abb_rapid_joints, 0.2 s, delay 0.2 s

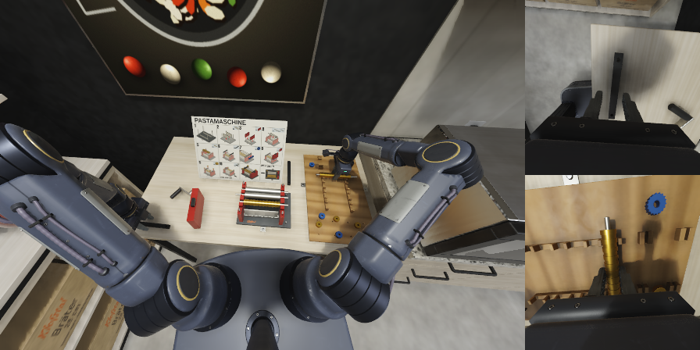R joints 40 51 29 81 -51 56 -73, 519 -390 887, 0 0 -100, 99 -14 0, 24. L joints 19 30 -30 112 1 27 36, 323 451 896, 0 0 -100, 99 -16 0, 36. Torso joints 592. Base. Head -3 55. Camera 45 -5 1595, 57 -3 -82, -6 -100 0
T_ROB_R: MoveAbsJ [40.0,51.0,29.0,80.7,-51.3,56.1,-72.6], vmax, fine, tool0;
T_ROB_R: g_MoveTo 24.2;
T_ROB_L: MoveAbsJ [18.8,30.3,-30.4,112.4,0.9,26.8,36.4], vmax, fine, tool0;
T_ROB_L: g_MoveTo 36.3;
Set_torso [592.4];
Set_base [0.0,0.0,0.0];
Set_head [-3.4,54.9];

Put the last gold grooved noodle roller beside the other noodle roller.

T_ROB_R: MoveAbsJ [39.4,41.5,32.7,90.4,-51.3,54.6,-66.4], vmax, fine, tool0;
T_ROB_R: g_MoveTo 0.3;
T_ROB_L: MoveAbsJ [18.8,30.1,-30.4,112.5,0.9,26.8,36.4], vmax, fine, tool0;
Set_base [-0.1,-0.1,0.0];
Set_head [-3.3,54.9];
